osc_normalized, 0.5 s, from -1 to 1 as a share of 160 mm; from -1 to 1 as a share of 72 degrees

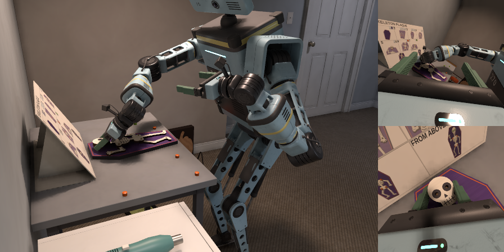R 654 -37 38, 61 -37 -70, -44 -89 9, 55. L 389 256 339, 43 -90 -7, -88 -44 19, 110. Base. Camera 835 1147 598, -41 -83 -39, -90 43 2

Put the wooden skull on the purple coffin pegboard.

[0.001, -0.001, -0.002, -0.002, 0.006, 0.001, -0.28, 0.000, 0.000, 0.000, 0.000, 0.000, 0.000, -1.00, 0.000, 0.000, 0.000]
